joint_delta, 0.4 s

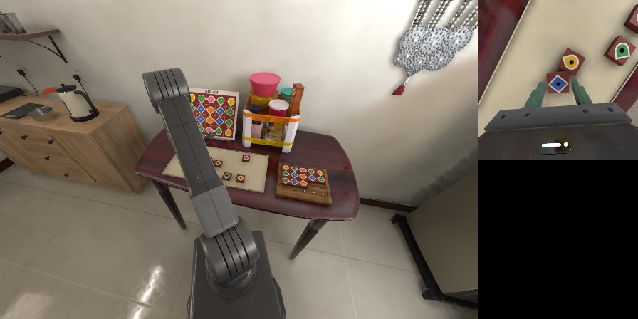R joints -22 58 80 -22 48 111, 614 89 38, 4 -29 -96, -96 -28 5, 54. Torso joints 470. Base. Camera -87 -8 734, 70 -8 -71, -11 -99 0

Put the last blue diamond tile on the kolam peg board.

R502505500498495501500 B500500500
